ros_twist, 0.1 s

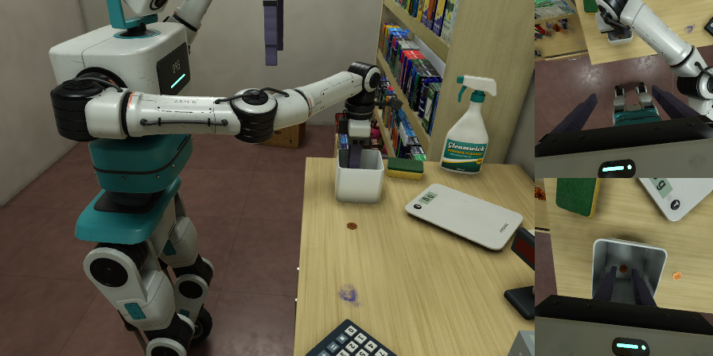R 570 31 49, -1 0 -100, 0 -100 0, 35. L 371 39 359, 0 0 -100, 0 -100 0, 128. Camera 471 -875 573, -11 85 -51, 99 12 -2

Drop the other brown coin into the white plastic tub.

right_twist: {linear: {x: 0.000, y: -0.001, z: 0.194}, angular: {x: 0.00, y: 0.00, z: 0.00}}
right_gripper: {position: 0.035}
left_twist: {linear: {x: 0.000, y: 0.000, z: 0.000}, angular: {x: 0.00, y: 0.00, z: 0.00}}
left_gripper: {position: 0.128}
